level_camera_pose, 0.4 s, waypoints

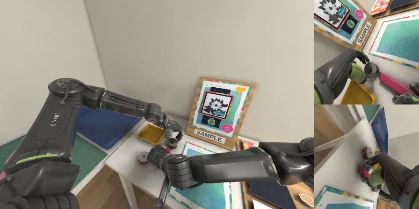R 15 471 277, 26 87 42, -85 0 53, 20, tips 15 27 124, 24 62 125, 7 63 125, -10 43 56, -22 42 51. L 86 445 382, 0 100 0, -92 0 -40, 42, tips 15 -18 125, 24 -75 126, 6 -75 125, -10 -40 65, -22 -40 59. Base. Camera 493, 0 51 86, 100 0 0
R504618319526587542415500553020t500500500i500500500m500500500r500500500l500500500 L521611345500600500408500460042t500500500i500500500m500500500r500500500l500500500 B500500500

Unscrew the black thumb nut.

R504618319526587542415500553005t503524492i498485495m499493498r500499500 L521611346501600501400501507041m500499500r500500501
